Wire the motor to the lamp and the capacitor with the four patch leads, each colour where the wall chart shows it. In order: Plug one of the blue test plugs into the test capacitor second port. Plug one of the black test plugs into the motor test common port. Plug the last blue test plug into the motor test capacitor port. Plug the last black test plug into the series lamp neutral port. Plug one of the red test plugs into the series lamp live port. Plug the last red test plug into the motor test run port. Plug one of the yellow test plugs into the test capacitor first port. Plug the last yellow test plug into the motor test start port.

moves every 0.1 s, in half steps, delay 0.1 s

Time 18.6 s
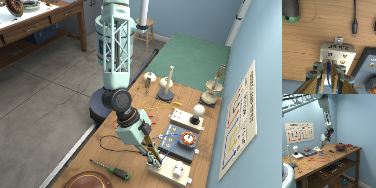C541 R535689362554582479541497591011e481531457

R500518500
R499518501
R499524501
R500526503
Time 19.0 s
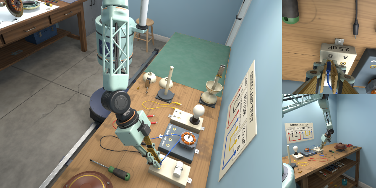C541 R535690362555581478541497591011e480532456

R500530503
R501528501
R501530501
R501534501
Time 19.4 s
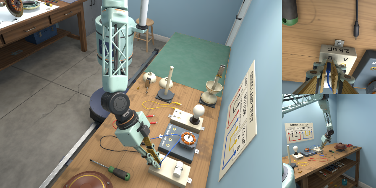C541 R535692362555581478540497591012e480534456

R501536501
R500502500501502501500
hold
hold
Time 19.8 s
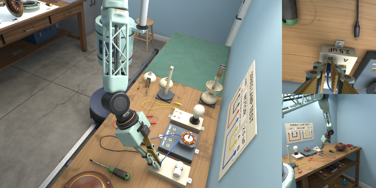C541 R535692362554581478541497591011e481533456

hold
R500502500500500500500
hold
R501504501501500501500
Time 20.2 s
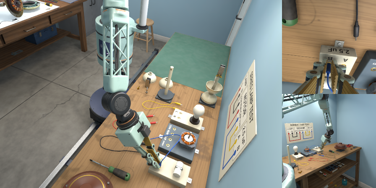C541 R535692362554582479541497591011e481533456

R500510503
R500512503
hold
R501512501
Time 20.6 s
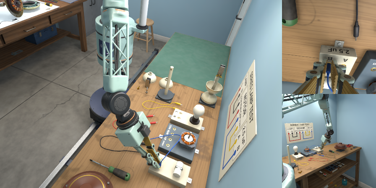C541 R535692362554581478541497591011e481533456

hold
hold
R500506503501500501510
R499500501501500501509
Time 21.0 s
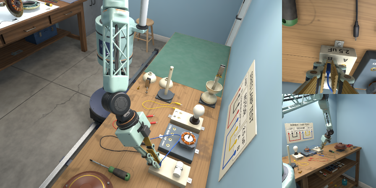C541 R535692362554581478541497591011e481533456

R497500503
hold
R499502501
R496500502
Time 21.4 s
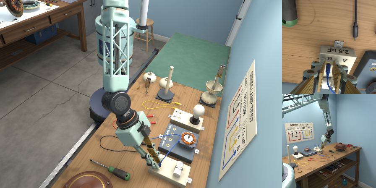C541 R535692363554582479541497591020e481533456

R493496504
R490488504499498501500
R480472509493490502500
R471456513486478503500
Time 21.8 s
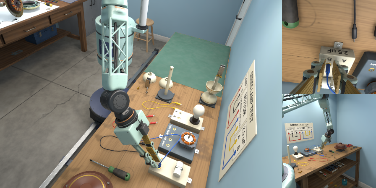C541 R533690364554582478539499592020e480531457

R466452518479464505500
R469460520470452508500
R475472523466446506500
R479478524463444506500
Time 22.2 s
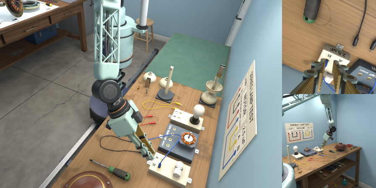C541 R526681368556580478511519598020e474523460

R482486522463446506500
R485488522463446506500
R485490524462446508500
R486494523462446508500
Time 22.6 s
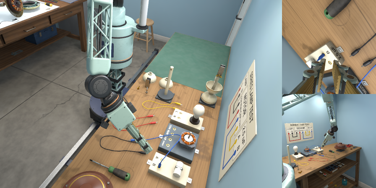C541 R522677373561577479466548581020e468518462

R488494524462446505500
R488496524461448507500
R488496524459448505500
R489496526459448505500
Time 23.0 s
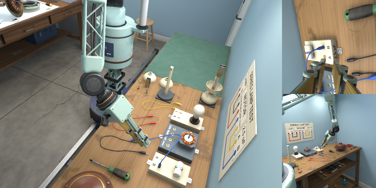C541 R520676379565574481438566543020e464517463

R488502524459448505500
R491500524456448505500
R491500524455448504500
R492502526455448504500
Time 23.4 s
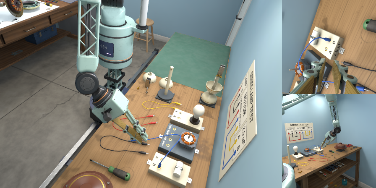C541 R517676384569570483428569493020e460517463

R491504524455448504500
R491506524455450504500
R491508524452450504500
R495508526452450504500
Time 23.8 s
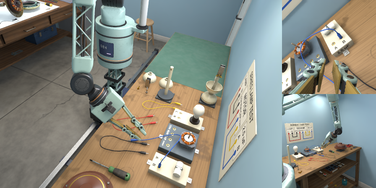C541 R515677390573567485438555444020e457518462

R498512523451450502500
R496516521451452502500
R498518520452454501500
R502520516455456501500
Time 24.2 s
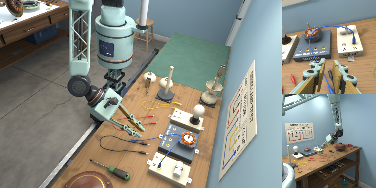C541 R515680394576564487461529413020e454521461

R503524511460462501500
R506524506469472501500
R506516503480482500500
R504508501492492500500
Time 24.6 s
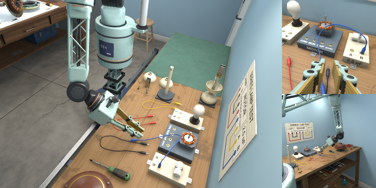C541 R516684396578561490486501401020e453527458

hold
hold
R501508499
R506518497
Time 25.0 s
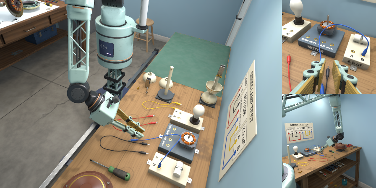C541 R516685396579561490487501401020e453528457

R511528497
R513532498499500499500
R511538497
R511540497
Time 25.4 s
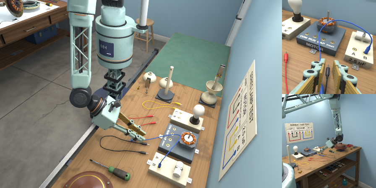C541 R518691395579561490487501401020e454533456

R511536497
R507530498
R504524498
R503516500
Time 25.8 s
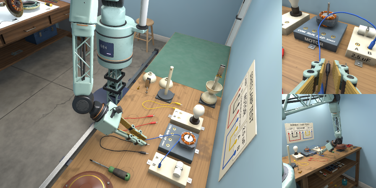C541 R520699395579560490487501401020e456540453

R501508501
hold
hold
hold
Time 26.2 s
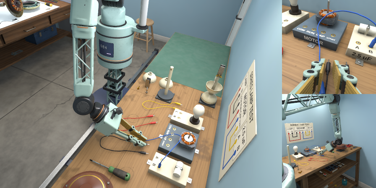C541 R520700395579560490487500401020e456541452

hold
hold
R500502500500500500480
hold
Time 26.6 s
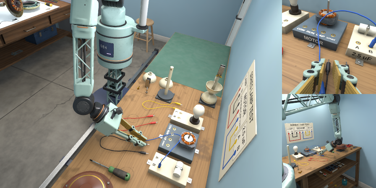C541 R520700395579560490487500401020e456541452

hold
hold
hold
hold
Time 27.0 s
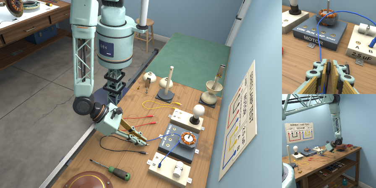C541 R520700395579560490487500401011e456542452

R500496500
R497484500
R493466502503502500500
R489448503507506501500
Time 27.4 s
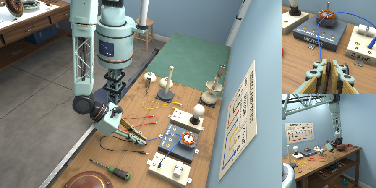C541 R519697395579560489486501401011e455538453

R489432503511510500500
R487418505520514500500
R487410507532522498500
R493408510544532498500
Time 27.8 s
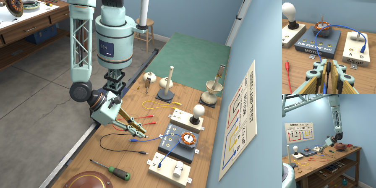C541 R517682396578562488475512404011e455527458

R500414511551542496500
R507430515555546497500
R513446515555546497500
R519460518554548496500
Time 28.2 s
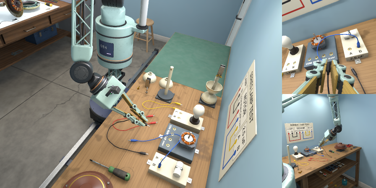C541 R517665399575565486447546428011e456509467

R522468521555550495500
R525476524556552496500
R529482525558554495500
R533490529558556495500
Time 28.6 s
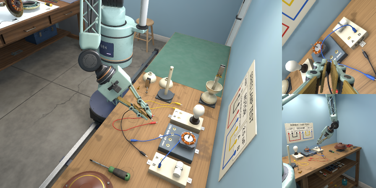C541 R523658404571569486430570486011e463497475

R535496530556556496500
R536502532555556497500
R539506532555560495500
R542512532555562495500
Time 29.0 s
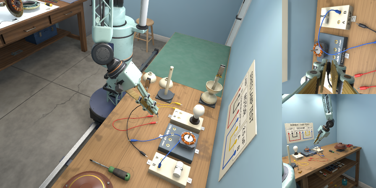C541 R531658411567573484440565546011e471492479

R546522530555562495500
R549528527555562495500
R551534524554564493500
R554544519551564493500
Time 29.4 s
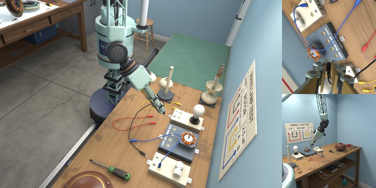C541 R540663417563576484471542586011e479492480

R558558511549564495500
R558564503544558495500
R554564496534548496500
R545556493523534497500
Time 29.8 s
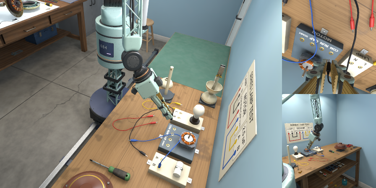C541 R554678418559579484518506598011e494501476

R534544494513520498500
R520526494504510498500
R506510497
hold
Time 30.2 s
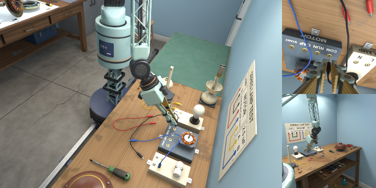C541 R559684417558580484528499596011e499507473

hold
R500500500
hold
hold
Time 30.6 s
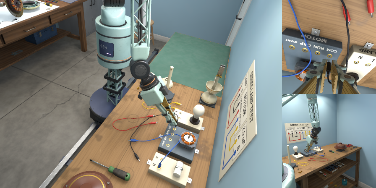C541 R559684417558580483528500596011e499507473

hold
R500502500503500500500
R501508499506500500500
R501512499
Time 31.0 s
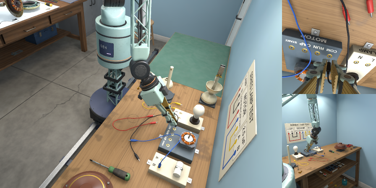C541 R559685417558580485528498596011e499508473

R500512500501500501500
R500510500
R500512500
R500512500
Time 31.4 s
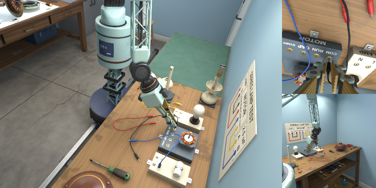C541 R559688417557581486528497596011e500510472

R500512500
R500512500
R500514500
R500512500
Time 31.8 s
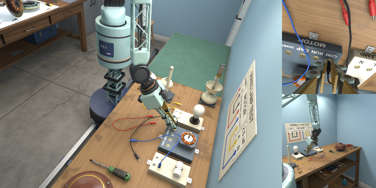C541 R559690417558580485528497596011e500512470

R500516500
R500518500
R500520500
R500520500
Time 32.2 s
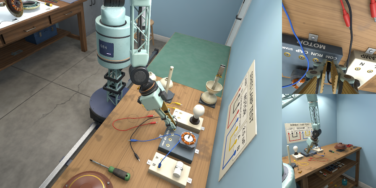C541 R559691417559580485528497596011e499513469

R500524500
R500528500
R500530500
R501502499500500500500
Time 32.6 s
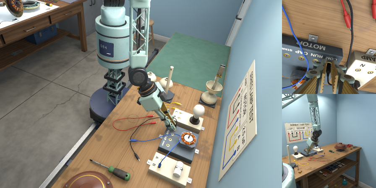C541 R559692417559579485527498596011e499514469

R500502500503500503500
hold
R500502500
hold
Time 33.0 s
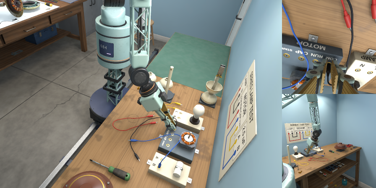C541 R559692417559580485528498596011e499514469

hold
R500502500501500501500
R500506500499502501500
R501510501
